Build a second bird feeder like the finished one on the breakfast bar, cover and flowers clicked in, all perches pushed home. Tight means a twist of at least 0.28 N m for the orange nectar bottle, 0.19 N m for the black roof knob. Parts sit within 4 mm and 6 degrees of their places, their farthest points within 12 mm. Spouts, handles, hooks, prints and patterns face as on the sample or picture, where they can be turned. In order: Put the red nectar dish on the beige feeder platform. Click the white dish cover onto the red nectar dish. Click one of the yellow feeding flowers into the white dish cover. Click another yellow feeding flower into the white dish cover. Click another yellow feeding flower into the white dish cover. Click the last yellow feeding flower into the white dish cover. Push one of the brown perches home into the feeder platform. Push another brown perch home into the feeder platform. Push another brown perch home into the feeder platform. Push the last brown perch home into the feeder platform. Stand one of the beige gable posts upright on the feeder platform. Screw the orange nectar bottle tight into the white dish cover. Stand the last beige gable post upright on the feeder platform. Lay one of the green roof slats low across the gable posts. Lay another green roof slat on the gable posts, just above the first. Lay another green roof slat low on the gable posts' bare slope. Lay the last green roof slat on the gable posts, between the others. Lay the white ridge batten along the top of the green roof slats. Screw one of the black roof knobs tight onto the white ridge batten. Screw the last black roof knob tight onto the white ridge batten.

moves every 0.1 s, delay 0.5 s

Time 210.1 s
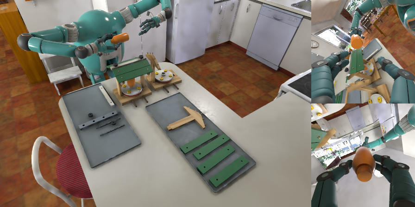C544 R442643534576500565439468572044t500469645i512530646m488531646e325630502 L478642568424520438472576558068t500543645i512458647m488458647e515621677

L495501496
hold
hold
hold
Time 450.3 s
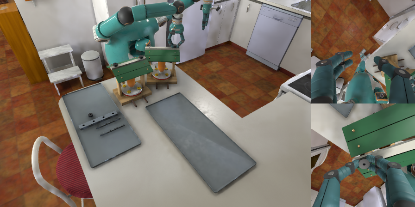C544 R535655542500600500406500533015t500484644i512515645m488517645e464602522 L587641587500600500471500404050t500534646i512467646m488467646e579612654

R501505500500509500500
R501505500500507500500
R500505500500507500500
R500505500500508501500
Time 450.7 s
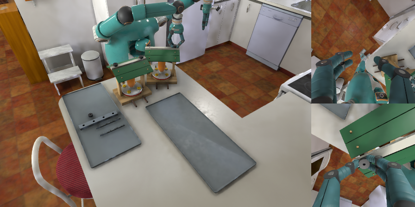C544 R535655542500600500410500544015t500484644i512515645m488517645e463601522 L587641587500600500471500404050t500534646i512467646m488467646e579612654

R501500500500499500500
R501500500
hold
hold
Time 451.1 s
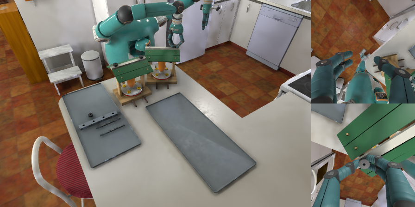C544 R535655542500600500417500555015t500484644i512514645m488517645e463601523 L587641587500600500471500404050t500534646i512467646m488467646e579612654

hold
Rt500519492i500489496m500482493
R500500500t500507498i500496499m500493498
R500499500t500499500i500501500m500501500
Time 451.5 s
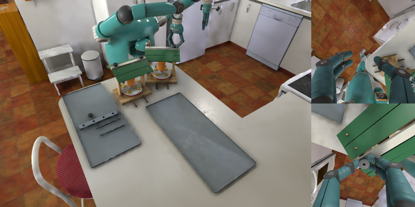C544 R535655541500600500417500555015t500484644i512514645m488517645e463601523 L587641586500600500471500404050t500534646i512467646m488467646e579612654

R500497500t500498500i500502500m500502500
R500492499t500498499i500503500m500503500
R497485497t500497500i500504500m500503500
R489476489t500494500i500508500m500506500
R479471479t500494501i500508501m500505500
R467472469t500495501
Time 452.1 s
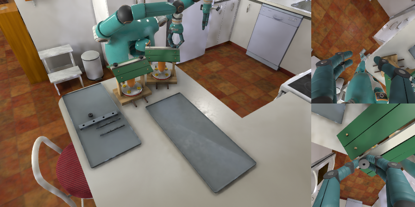C544 R535655541500600500417500556018t500482645i512515645m488519646e463601523 L587641586500600500471500404050t500534646i512467646m488467646e579612654

R458477462t500497501
R452484459500499501500
R448491459500499501500
R446496460t500499500e446499477
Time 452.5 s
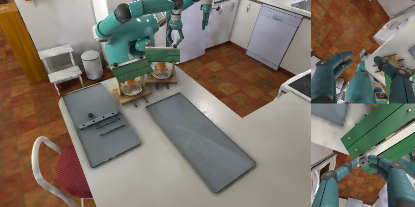C544 R532647538501600500417501556028t500477645i512521645m488523646e461598522 L587641587500600500471500404050t500534646i512467646m488467646e579612654

R446499461
R445500462500499501500
R445501462
R444500462
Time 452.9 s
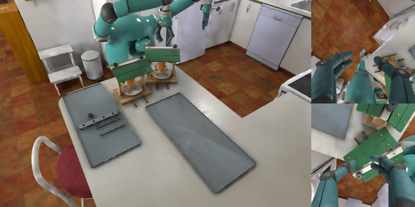C544 R513638522501600500417501556035t500474646i512525646m488526646e444594513 L587641586500600500471500404050t500534646i512467646m488467646e579612654

R445500462500499500500
R445501461e453513498
R447504460e457513501
R449509459e462514502
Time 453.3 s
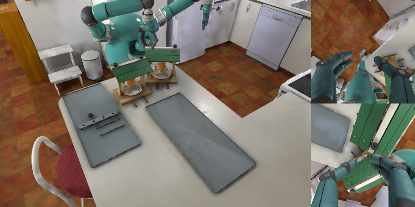C544 R489638506500600500416501555036t500473645i512525646m488526646e420596503 L587641587500600500471500404050t500534646i512467646m488467646e579612654

R450513459500499501500
R451518460
R452524460
R454530463
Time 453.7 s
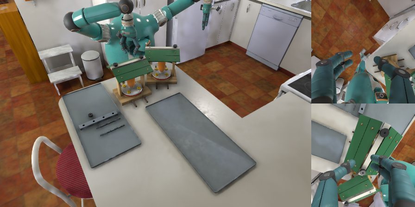C544 R465638489501600500416501554036t500473645i512525646m488526646e397602500 L587641586500600500471500404050t500534646i512467646m488467646e579612654

R457535465
R460541469500499500500
R463546472
R467551476499499500500e484512506
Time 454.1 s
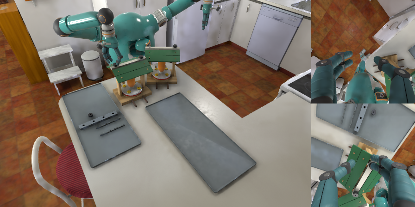C544 R444645472501600500415500553036t500473645i512525646m488526646e381609501 L587641586500600500471500404050t500534646i512467646m488467646e579612654

R470555480
R473557483
R475559485500499500500
R478558486
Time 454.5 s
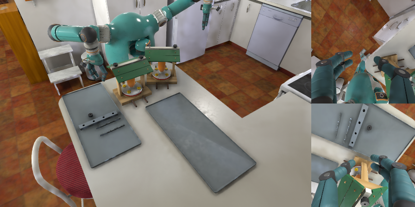C544 R425661458501600501415500553036t500473645i512525646m488526646e370618503 L587641586500600500471500404050t500534646i512467646m488467646e579612654

R481554489
R488539493
R494523496
R498510499
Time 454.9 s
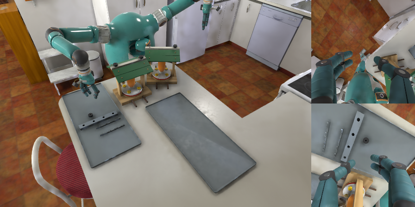C544 R412685449500600500415500552036t500473645i512525646m488526646e364623505 L587641587500600500471500404050t500534646i512467646m488467646e579612654

hold
R500500500
hold
Rt500501500
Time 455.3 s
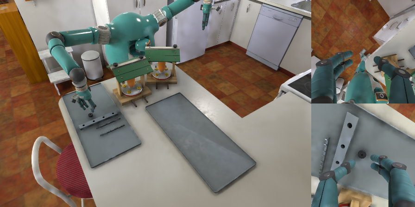C544 R405705445500600500414500552036t500473645i512525646m488526646e363629504 L587641586500600500471500404050t500534646i512467646m488467646e579612654

R501505499
R502511497500499500500
R502516496
R501518497e507501494
R501515499e505501496
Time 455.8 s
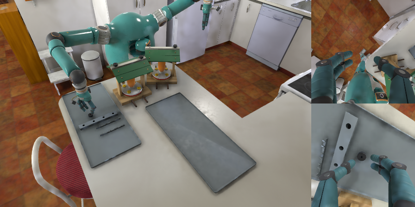C544 R405706445500600500414500552036t500473645i512525646m488526646e363629504 L587641586500600500471500404050t500534646i512467646m488467646e579612654

R501508499
hold
hold
hold
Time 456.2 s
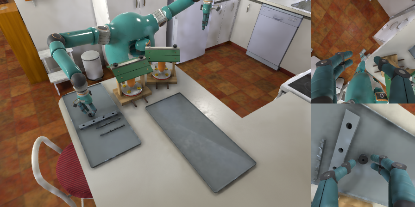C544 R406711444500600500414500551035t500474645i512525646m488526646e365630502 L587641586500600500471500404050t500534646i512467646m488467646e579612654

hold
hold
hold
R499501500
hold
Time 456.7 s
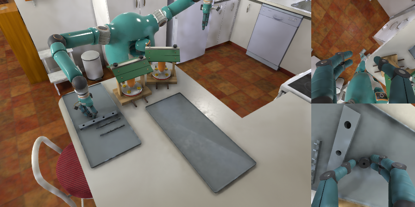C544 R406714443500600500414500551035t500474645i512525646m488526646e366631501 L587641586500600500471500404050t500534646i512467646m488467646e579612654

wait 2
Rt500508500i500493501m500493501
Rt500511500i500489501m500489501
Rt500501500i500499500m500499500
Rt500507498i500495498m500495498
Rt500512496i500492497m500492497
Rt500517494i500487496m500487496
hold
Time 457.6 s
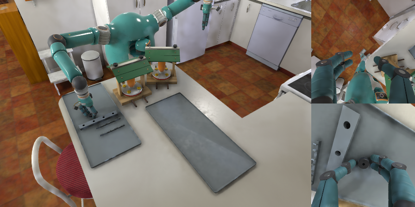C544 R406715443500600500414500551033t500475646i512524646m488525646e366631501 L587641586500600500471500404050t500534646i512467646m488467646e579612654

Rt500513495
hold
hold
R501492501500499500500 L494499495500499501500t500495500i500505500m500505500
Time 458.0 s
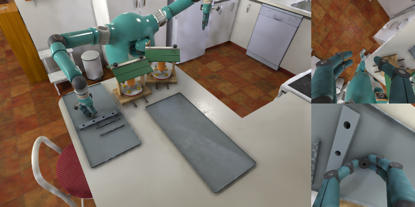C544 R406715443500600500414500551019t500483645i512518646m488519646e366631501 L587641586500600500471500404050t500534646i512467646m488467646e579612654

R502483501500497500500 L487498488500497503500
R505468503500489500500 L475498477500494507500t500494500m500505500
R509455506500480501500 L464500467500492510500t500494500i500505500m500505500
R515445509500470501500 L457501461500491511500t500494500i500504500m500505500e496480472
R518442511501462500500 L454502459500490511500t500494500i500504500m500505500e495481471
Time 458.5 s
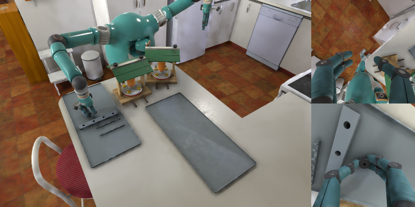C544 R406715443500600500414500551017t500484645i512517646m488518646e366631501 L587641586500600500471500404050t500534646i512467646m488467646e579612654

R521439513501458500500 L453502459500490512500t500494500i500504500m500505500e494482467
R522440515500457500500 L454503459501490512500t500494500i500504500m500505500e494485466
R524442517500456500500 L455503458501490512500t500494500i500504500m500505500e493487464
R526444519501456500500 L455504459501491512500t500494500i500504500m500505500e491488464
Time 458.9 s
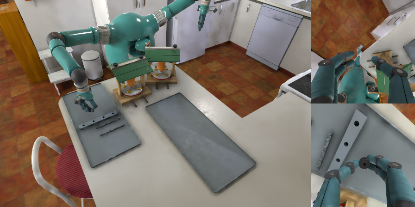C544 R408702445500600500407500536017t500484645i512517646m488518646e364628503 L577640577491600500478498402038t500528646i512472646m488473646e579607647

R529450523501457501500 L459506463501492511500t500494500i500504500m500505500
R533452528500456501500 L465507468501492510500t500494500i500504500m500505500
R536458531500457500500 L478507480501495507500i500504500m500505500
R540463534501457500500e524484495 L489507491500498503500i500504500m500505500
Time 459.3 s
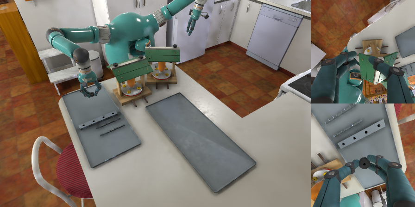C544 R416676450500600500403500478017t500484645i512517646m488518646e365622504 L556641560475597499493497400026t500521646i512477646m488479646e576599633

R544471536501457500500e528483494 L497505497499499501500i500504500m500504500
R547477538501457500500e531484494 L500502500i500504500m500503500
R550485538501457500500e535487492 Li500504500
R551490538500457500500e538489493 Lt500498499i500501500
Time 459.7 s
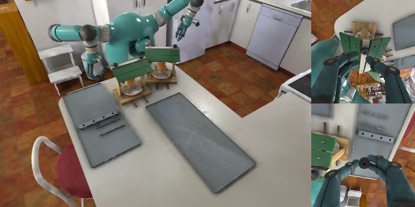C544 R429654460500600500436499423017t500484645i512517646m488518646e372617503 L538643544461592497506500400014t500514646i512482646m488484647e573596618

R552496539500456500500e542491493 Lt500495498i500502499m500503499
R551498541501457500500e543494494 Lt500500499i500502500m500501500
R550500543501457500500e544494497 Lt500501500
R547501546501457500500e544494500
